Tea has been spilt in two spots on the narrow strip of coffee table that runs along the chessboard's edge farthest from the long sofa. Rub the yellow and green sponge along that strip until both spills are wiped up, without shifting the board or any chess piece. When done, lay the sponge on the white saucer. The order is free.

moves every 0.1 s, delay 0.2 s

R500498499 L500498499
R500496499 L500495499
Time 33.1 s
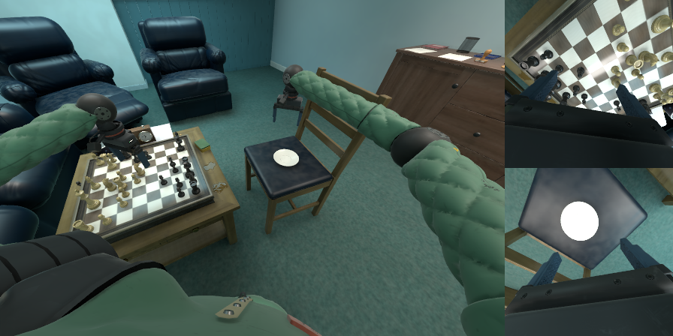C546 R545614440500600500405500531110e615571335 L389613365500600500405500531110e315580265

R500489499e494492502 L501489499e500488504
R501480499e494483502 L501480499e500478504
R500472498e494477502 L501473499e500472504
R500472498e493477503 L500472498e500473504
R500474499e493478503 L500473499e500474504
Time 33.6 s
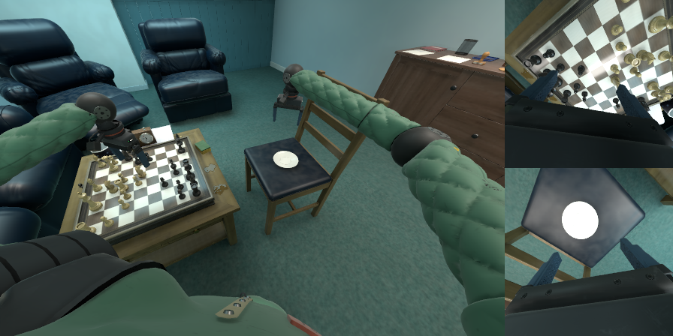C546 R545613439500600500405500531110e615572335 L389612365500600500405500531110e315581265

R501478500e493480503 L500477499e500474504
R501486499e493486502 L501485499e500478503
L501494499
hold
R500499499
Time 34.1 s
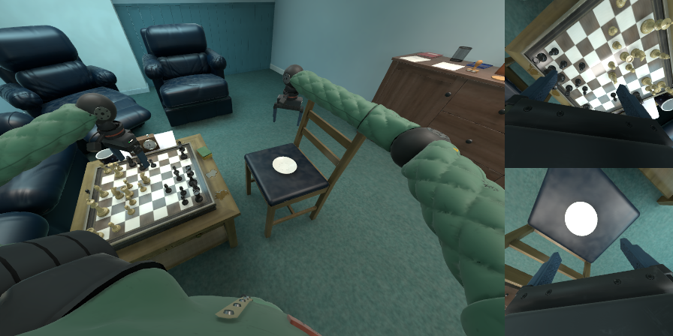C546 R545614440500600500405500531110e615572334 L389614365500600500405500531110e315581265

hold
hold
hold
hold
hold
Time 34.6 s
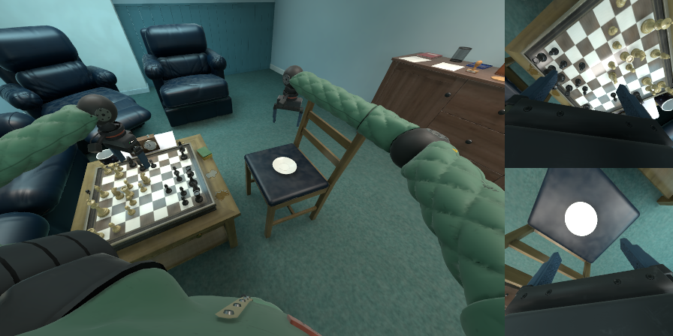C546 R545614439500600500405500531110e615571334 L389614365500600500405500531110e315581265

L501499500
L501499501
L502500501500500499500e500500506
L502500501500501499500e501502507
L502500502e501502507
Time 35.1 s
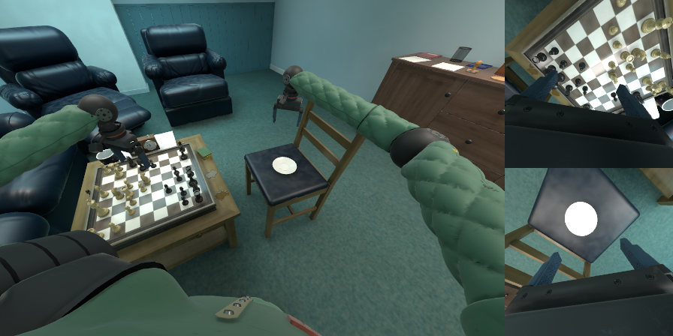C546 R545614439500600500405500531110e615571334 L389614366500600500405501531110e315581265

L502500503500501499500e501500507
L503502502e501500507
L503502502500500499500e501501507
L504501503500501499500e502501510
L504502504500501498500e502502509
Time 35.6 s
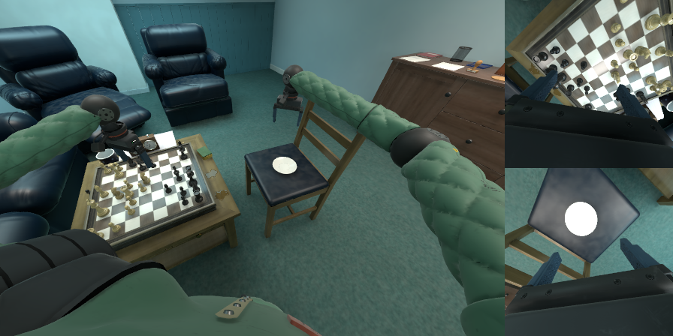C546 R545614439500600500405500531110e615571334 L390615367502600499405502532110e316583267

L504502505e502501510
L504503505500501499500e502502510
L505503505500501498500e503502511
L506503506500501498500e503502512
L506503506500501498500e503502512
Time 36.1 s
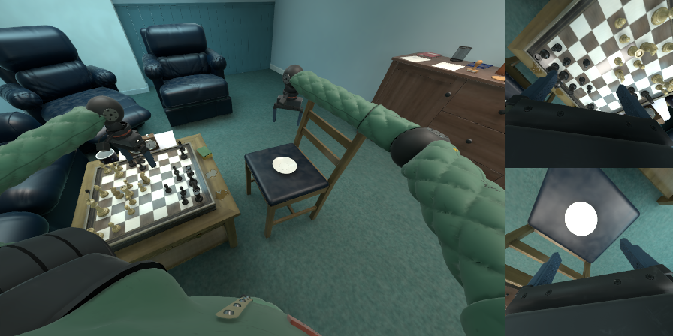C546 R545614439500600500405500531110e615571334 L392618371505600499406506534110e317586270

L506503506500502498500e503502512
L506503506e503502512
L506504507499502499500e503502514
L507504508499502498500e503501514
L508504508500502498500e504502514
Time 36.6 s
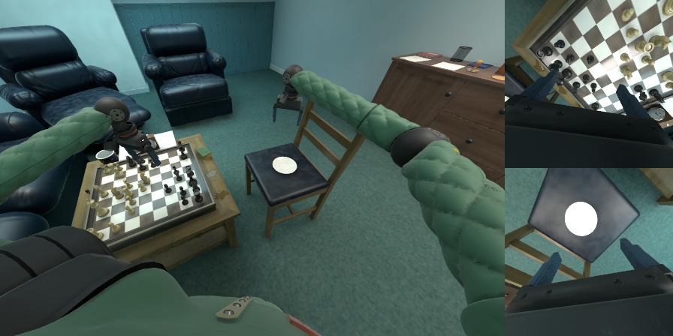C546 R545613439500600500405500531110e615571334 L395621375508600497407509537110e319588275

L508503508500502498500e504503514
L508504508500502498500e504502514
L508504509500502498500e504501515
L509504510500502498500e505501516
L509503510500502499500e505501517
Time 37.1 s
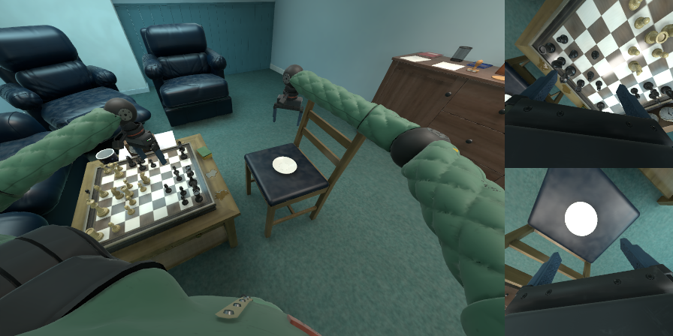C546 R545613439500600500405500531110e615571334 L399624380512599496409512540110e321591280

L509503510500502499500e505500517
L510503510500502498500e505501517
L510502510500503498500e505500517
L510502510500503499500e506500518
L510502511500503499500e506500518
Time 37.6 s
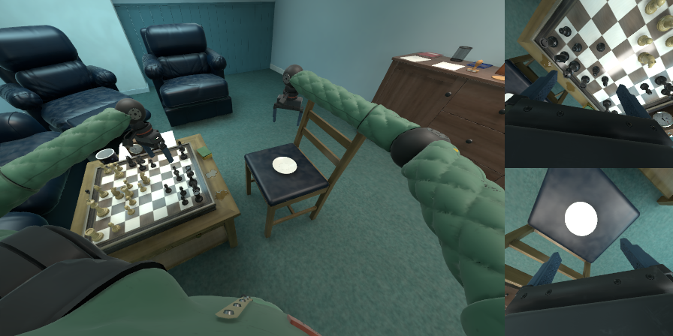C546 R545613439500600500405500531110e615571334 L404626386514599495411515544110e324593287

L510502511501502499500e506500517
L509502511501502499500e506501516
L510501511500503499500
L510501511500503499500
L509501512500503499500e508502518
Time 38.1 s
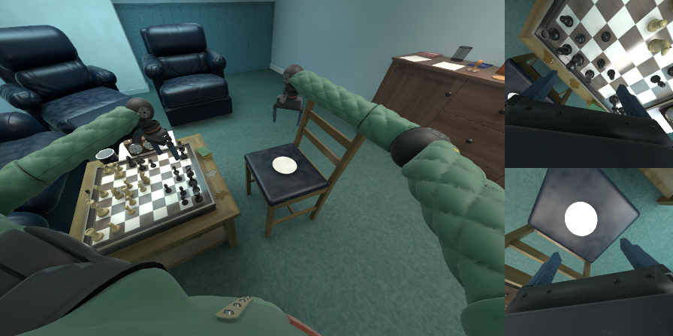C546 R545613439500600500405500531110e615571334 L409628392515599494414516548110e326593295

L509501512501503500500e508502518
L509499512501503500500e509501519
L509499512e509503518
L508499512500502500500e509503517
L508499511501503500500e509502517
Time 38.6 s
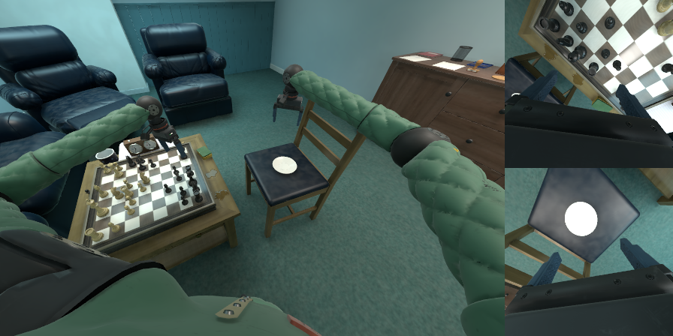C546 R545613439500600500405500531110e615571334 L414629399515599494416516552110e329591303

L507498512501503500500e509501517
L507498511501503500500e510503517
L506497512501502501500e510502517
L506497511501502501500e509501516
L505496512501502501500e509499517
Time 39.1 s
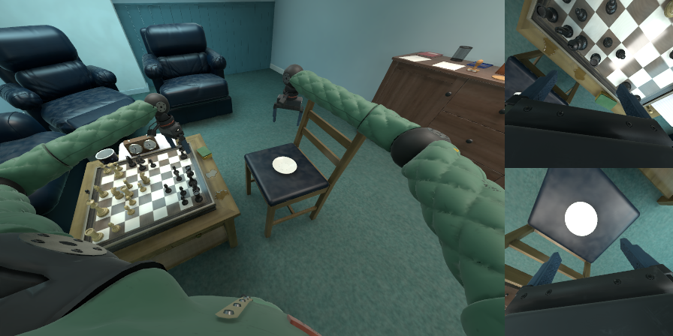C546 R545614439500600500405500531110e615571334 L417629406514599494419515556110e332589310

L505497511501502501500e509499516
L504496511501502501500e509499515
L504496511501502501500e509499515
L503495511501502501500e509497516
L502495511501502501500e508498514
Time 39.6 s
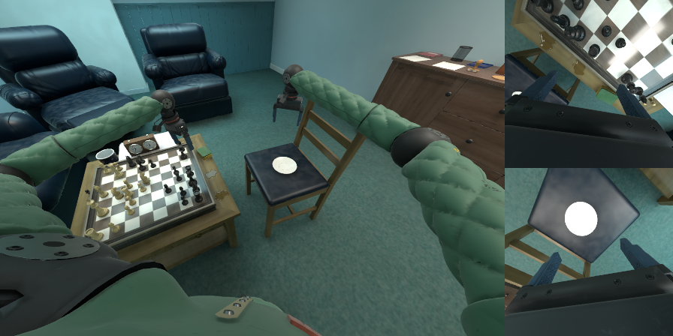C546 R545614439500600500405500531110e615571334 L420628412512599494421513559110e334585316

L502495511501502501500e508497514
L501495510501502501500e508498513
L500494510501501502500e508495514
L500494509501501502500e507496512
L500494509501501502500e507496512
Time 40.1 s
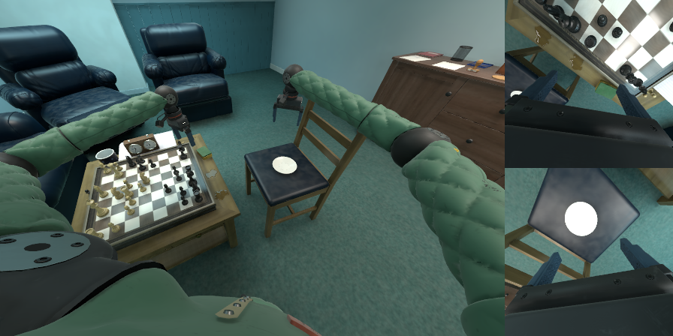C546 R545614439500600500405500531110e615571334 L420627418510599495422511562110e336580321

L499495509501501501500e507497511
L499494509501501501500e507496511
L499493508501501502500e507496511
L498494508501501502500e507496511
L497494508e506495510
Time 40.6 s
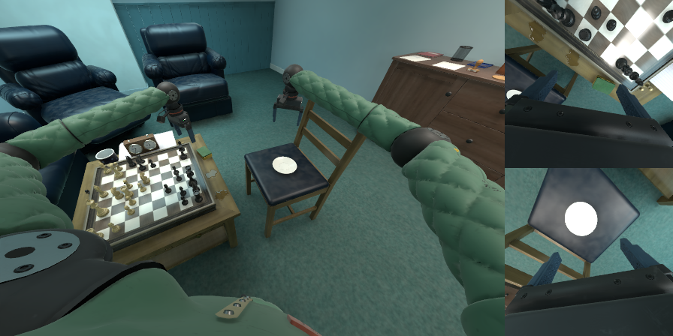C546 R545614439500600500405500531110e615571334 L419625423507600496423508564110e338576325

L497494507501501501500e506494510
L498493506501501502500e506496509
L498494506e507497510
L497494506501500501500e506496509
L496494506501500501500e505498507
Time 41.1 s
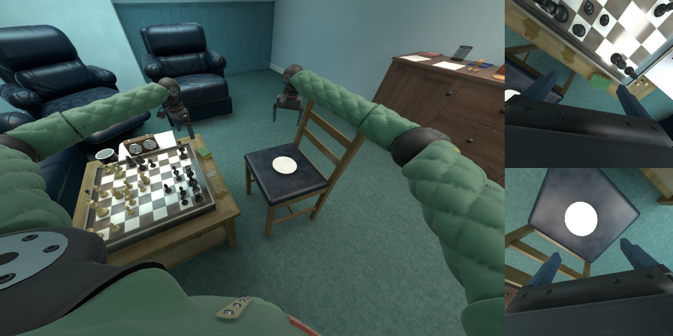C546 R545613439500600500405500531110e615571334 L418623427504600497424505565110e339571328

L497494505501500502500e506499508
L498495504e506499508
L498494504501500501500e505498507
L497494504501500501500e505497507
L497495503501501501500e505498507
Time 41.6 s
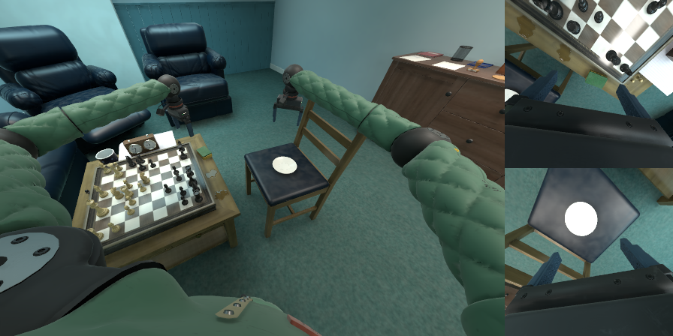C546 R545614439500600500405500531110e615571334 L416620431502600499424502565110e339568329

L497496503e505498507
L498495502501500501500
L499496502
L499496501
L499497501
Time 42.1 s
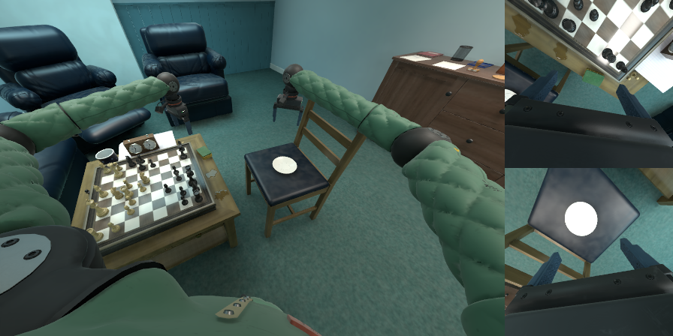C546 R545613439500600500405500531110e615571334 L415619433501600500424501565110e340566330

L499497500
L500497500e504499505
hold
hold
hold
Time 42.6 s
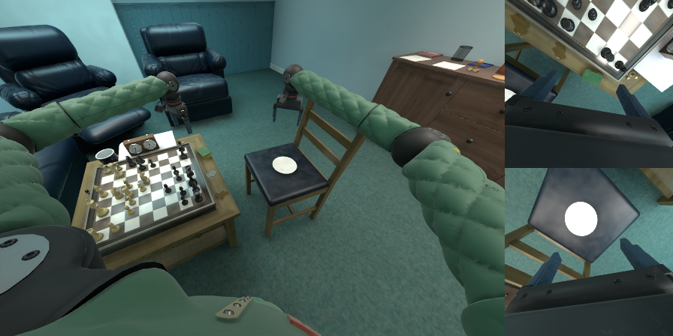C546 R545614439500600500405500531110e615571334 L414619433501600500424501565110e340565330

hold
hold
hold
L501497499
L501496498
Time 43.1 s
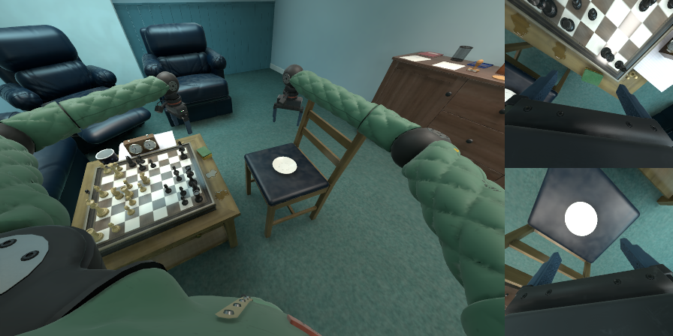C546 R545614439500600500405500531110e615571334 L414619433501600500424501565110e340565330

L501496498
hold
hold
R506497488 L502504503499501502500
R512496476 L503511507498502503500
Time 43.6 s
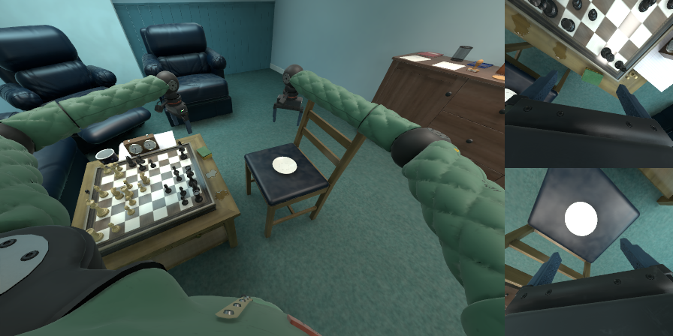C546 R545614438500600500405500531110e615571334 L414618433500600500424500565110e340565330

R520495465 L506519512497502504500
R522494457e536506480 L506523516496503505500
R524494453 L506528518495504506500
R524494452 L506529518494504506500
R525494452 L507529518494503506500
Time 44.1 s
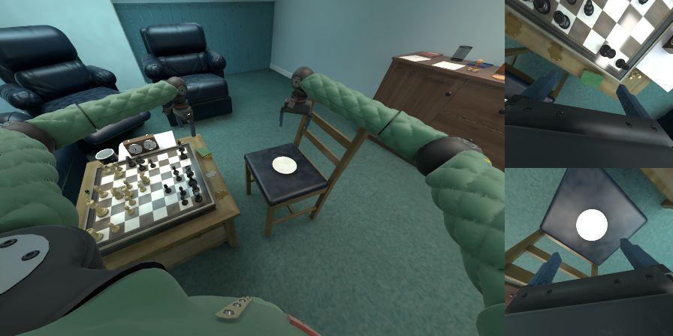C546 R554612421500600500405500531110e633573324 L416629440493600493428499569110e348570339

R524494453 L507528519495503506500
R525493452 L507529519495504506500e536514528
R524494453 L506528518495504506500e537512528
R524494452 L506528519495504506500
R524495452e530501469 L507528519496503506500
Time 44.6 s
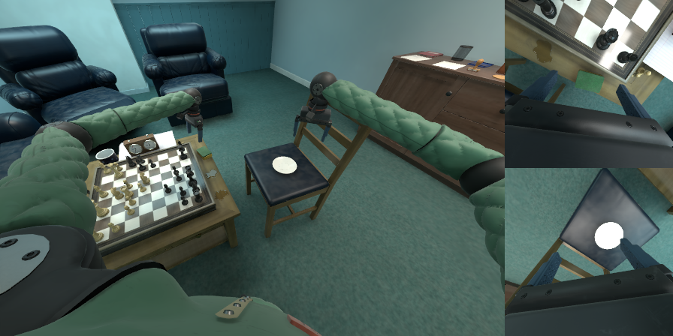C546 R566609397500600501405500531110e653576307 L419645450482597483432500574110e363577352

R525493453 L506528516497503505500
R524493454 L504526511498502504500
R520494459 L502523505499501502500
R517495465 L501519501500501501500
R513497473 L500515500
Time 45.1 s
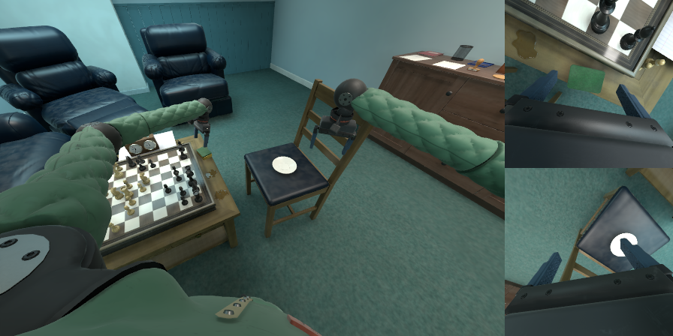C546 R579607372500600500405500531110e669576289 L421661458474594478436500576110e376583360

R509498483 L501509499
R505498491
hold
hold
L500498500
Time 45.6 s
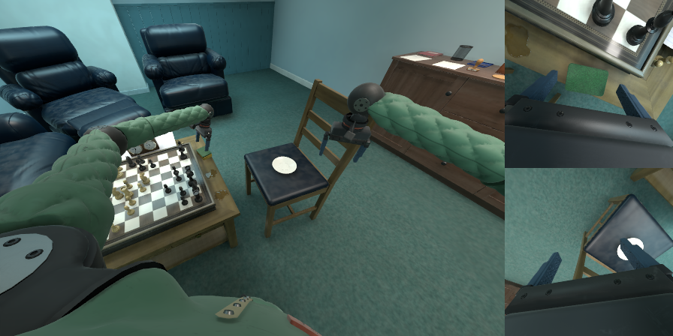C546 R582606366500600500405500531110e673576283 L421666458473594478436500577110e377585361

R501499499
hold
hold
R501498498
R501497498
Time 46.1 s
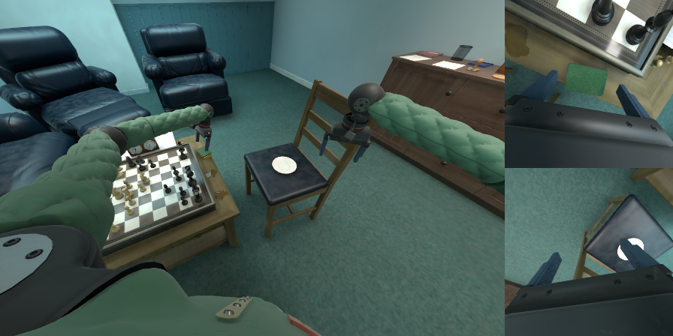C546 R582606366500600500405500531110e673576283 L421666458473594478436500577110e378585361

L499498499
hold
L500498499
hold
L501503499
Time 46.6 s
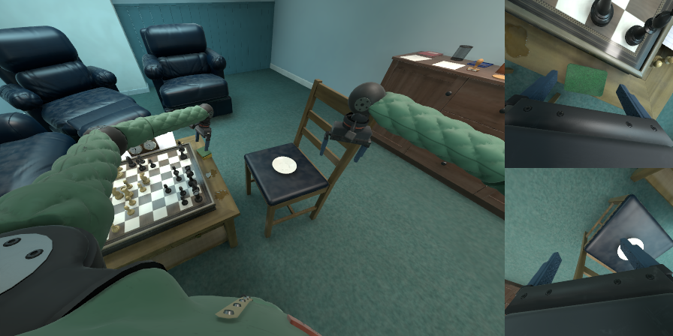C546 R582606366500600500405500531110e674575282 L421666458473594478436500577110e377585360

L501514498
R500499499 L501524498
L501529498
L501526499500499500500e517513505
L500520498
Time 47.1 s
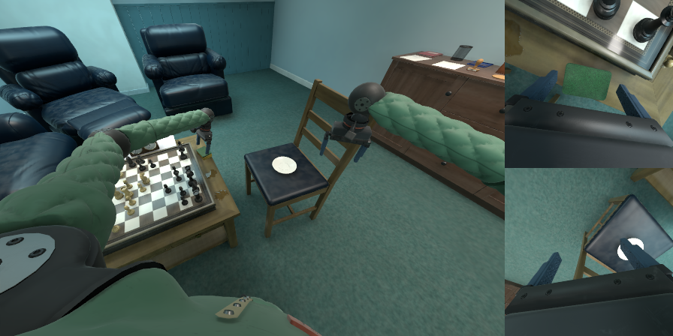C546 R582606366500600500405500531110e674575283 L421675458473594478436500577110e380590361

L500512498500500500500
hold
L501499499
L501498500500500500465
hold
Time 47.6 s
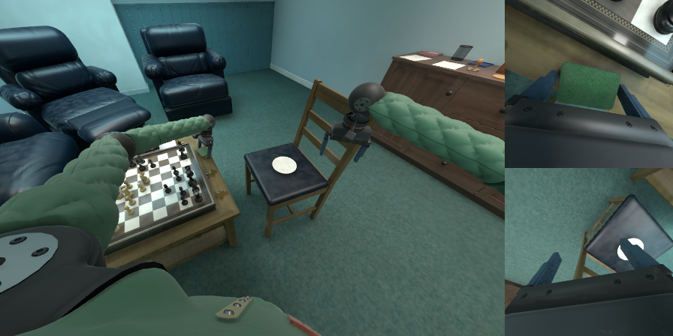C546 R582606366500600500405500531110e674575282 L421682458474594478435500576110e382592361

hold
L500497499
hold
hold
hold
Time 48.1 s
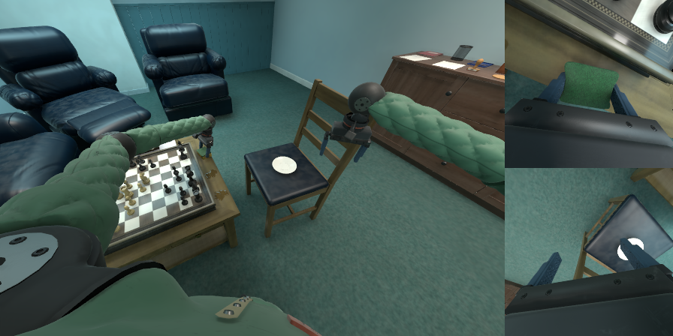C546 R582606366500600500405500531110e673575283 L421682458474594477435500576077e382592361

hold
L502499493500502500500
L504499481501506500500
L505500471501511500500
L505500464500513499500
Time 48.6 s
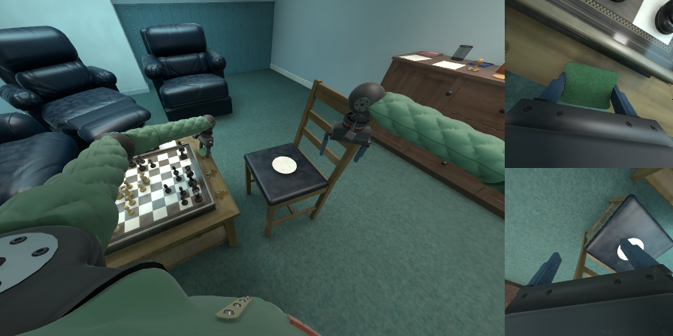C546 R582606366500600500405500531110e673575282 L422682454473594479439500579076e379592359

L509500461500512499500
L512499460500509500500
L515499461499505500500
L517500461499502500500
L519500462
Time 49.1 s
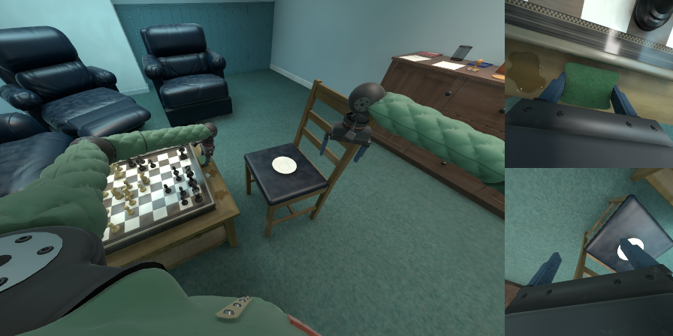C546 R582606366500600500405500531110e674576283 L428682433470594485454500589076e366590351

L519499462
L519499462
L520500461
L520500462
L520500461
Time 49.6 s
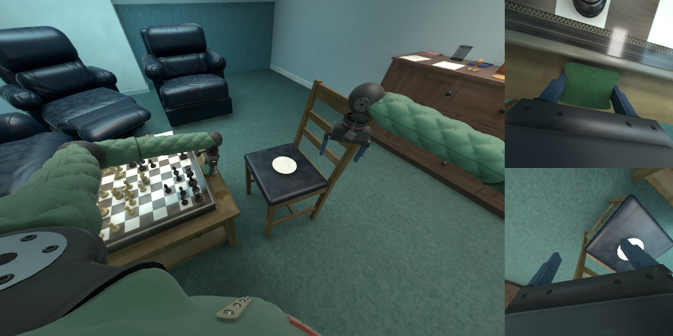C546 R582606366500600500405500531110e673576283 L438682414470594485454499589076e361591347

L520500461
L520500461
L519500462
L519500462
L520500461
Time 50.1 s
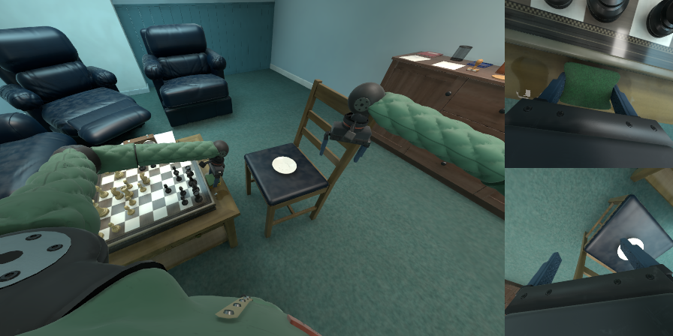C546 R582606366500600500405500531110e673576283 L448682395470594485454499589077e359594344

L521500461
L520500462
L520500461
L519500465
L518500471
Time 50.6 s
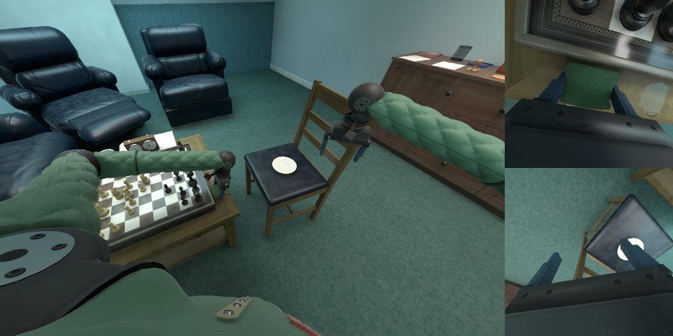C546 R582606366500600500405500531110e673576283 L458682375470594485454499589076e360597343

L518500482
L517501497
L510501513
L497500526
L487499534
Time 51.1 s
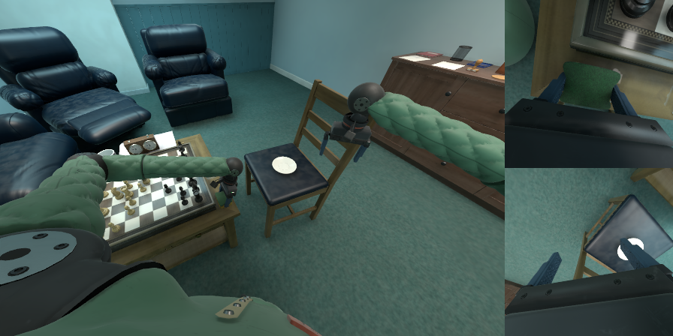C546 R582606366500600500405500531110e673576283 L465683371470594485454500589077e364601345

L482500538
L481500538
L480499539
L480500540
L480500539
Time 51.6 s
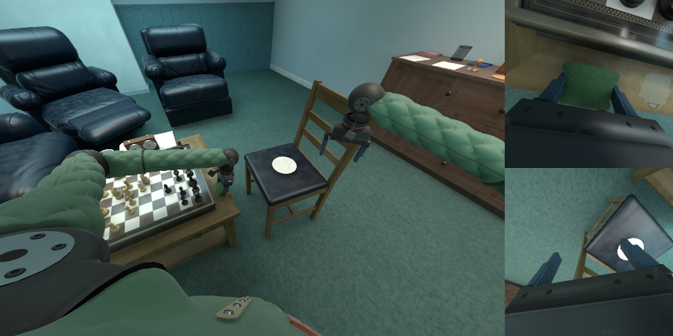C546 R582606366500600500405500531110e673576283 L456683391470594484454501589076e363598346

L480499540
L479500540
L479500540
L480499539
L480499539
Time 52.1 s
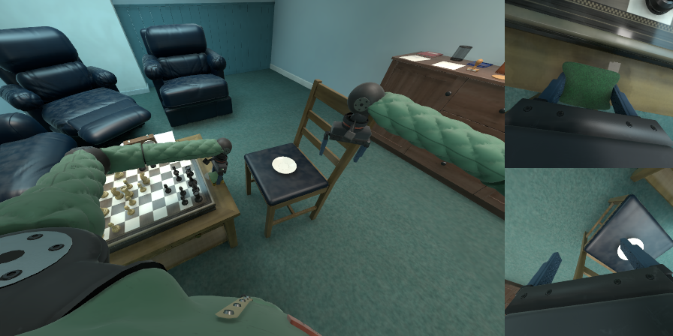C546 R582606366500600500405500531110e673576283 L447683409470594484454501589077e364596347

L480499539
L480499538
L481499537
L484499531
L488499524
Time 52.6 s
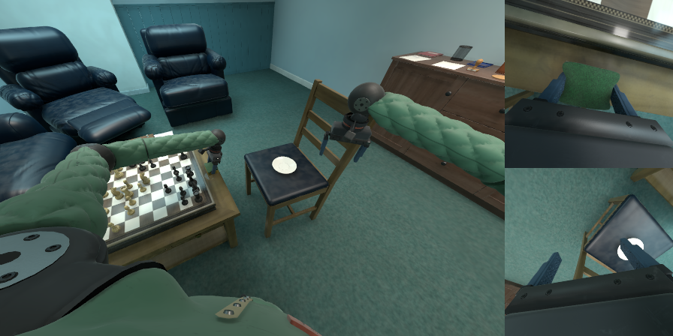C546 R582606366500600500405500531110e673576283 L437683428470594484454501589077e368595351

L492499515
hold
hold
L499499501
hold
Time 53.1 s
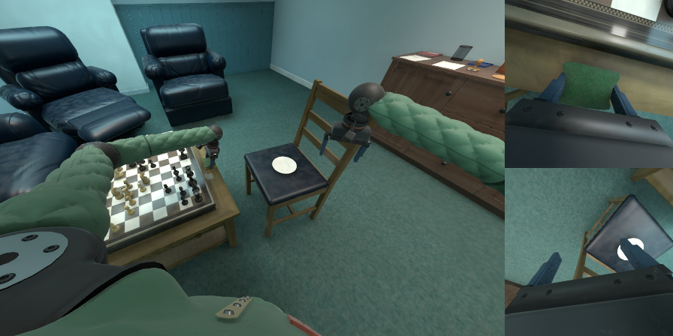C546 R582606366500600500405500531110e673576283 L434683435470594484454501589076e370595352

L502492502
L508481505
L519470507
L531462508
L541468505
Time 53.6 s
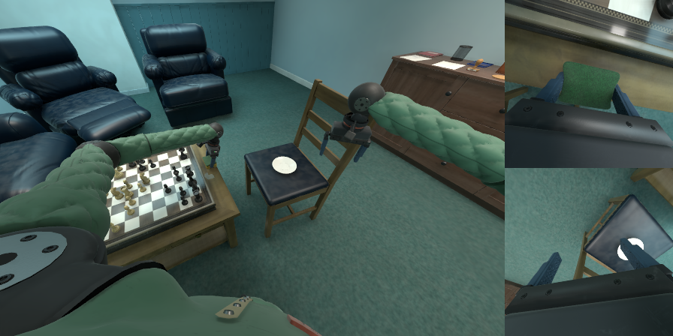C546 R582606366500600500405500531110e674576283 L439674437470594484454500589088e371594354

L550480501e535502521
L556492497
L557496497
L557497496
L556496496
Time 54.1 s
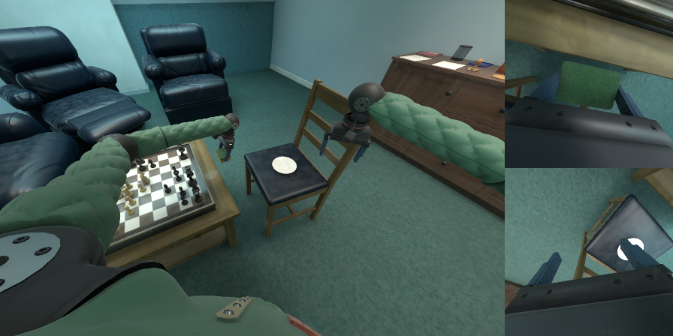C546 R582606366500600500405500531110e673576283 L463668437470594484454500589094e386595362

L557496496e547507517
L559496496
L557496497
L557496496
L556496497
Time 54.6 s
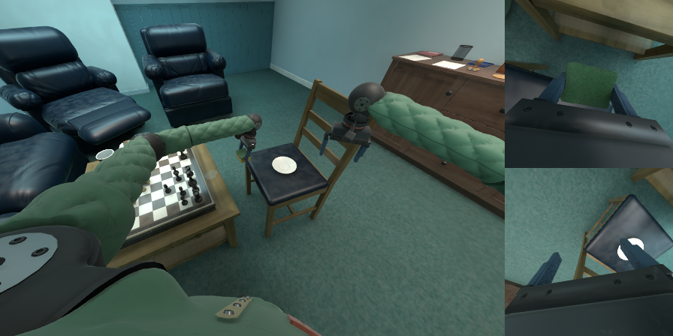C546 R582606366500600500405500531110e673575283 L493667436470594484454500589076e408598370

L557496496e555504510
L557496496e556502508
L556496497e557502506
L555497497e558502504
L555500496e559502501
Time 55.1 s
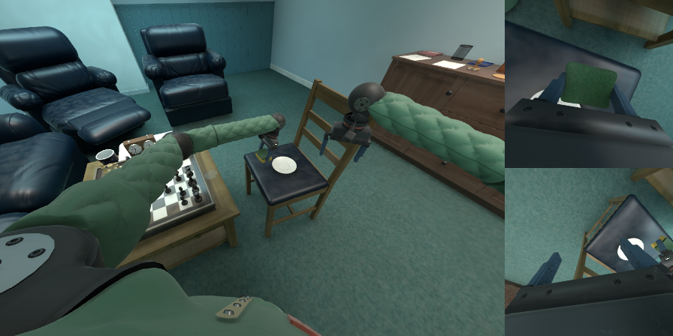C546 R582606365500600500405500531110e673575283 L525665434470594484454500589076e433599375

L552506496
L540515498
L530520499
L519518499
L510510499
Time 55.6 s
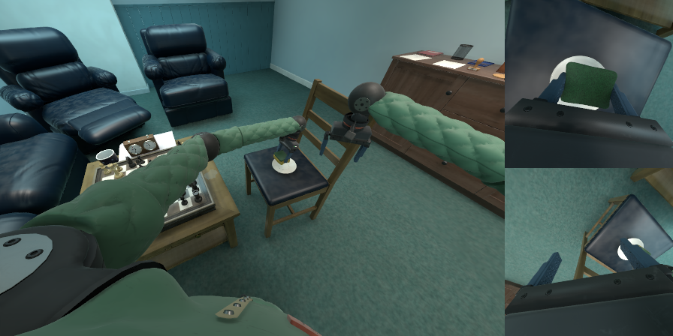C546 R581606365500600500405500531110e672575283 L547672433469594484454500589076e458601374

hold
hold
hold
L499499500
L499500500
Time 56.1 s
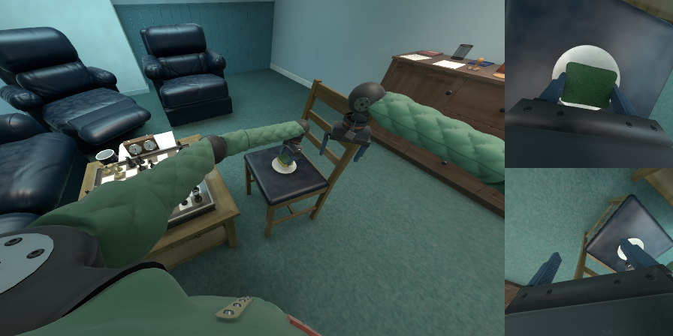C546 R581606365500600500405500531110e672575283 L549674433470594484454500589076e461602373

L499505499
L499510499
L499513499
L499512500
L499511500
